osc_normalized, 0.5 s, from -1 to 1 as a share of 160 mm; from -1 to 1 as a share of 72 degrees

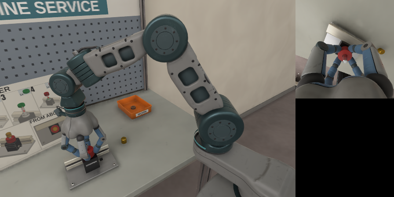R 481 350 84, 0 0 -100, -28 -96 0, 34, tips 0 -27 156, 27 0 156, 0 27 156, -26 0 156. Base. Camera -12 397 515, 75 -46 -47, -54 -84 -4

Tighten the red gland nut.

[0.000, 0.004, 0.003, 0.003, 0.004, 0.382, 0.32, 0.000, -0.154, 0.053, 0.216, 0.003, 0.085, -0.003, 0.216, 0.083, -0.213, 0.003, 0.082, 0.000, 0.000, 0.000]
